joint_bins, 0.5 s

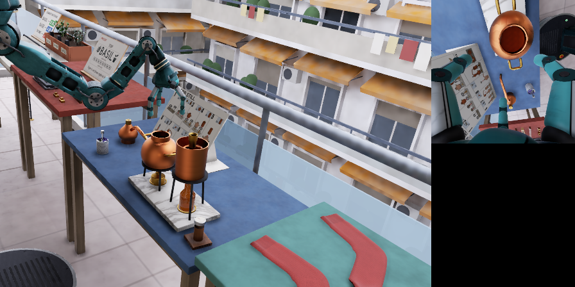R joints 17 49 94 -19 -105 -164, 574 -192 306, 0 -2 -100, -71 71 -1, 122, tips 0 -70 153, 60 35 153, -60 35 153. Torso joints 633. Base. Camera -199 -1399 822, 60 69 -41, 78 -62 11

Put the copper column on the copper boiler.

83 110 144 126 128 131 212 128 128 128 128 128 128 128 128 128 128 128 128 128
